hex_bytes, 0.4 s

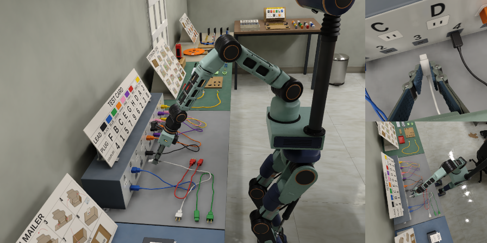R -187 898 1262, -44 90 6, 14 0 99, 20. Base. Camera 968, -3 48 87, 100 7 0

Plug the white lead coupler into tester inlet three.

8CD8098ED7FA805819FFD800800800
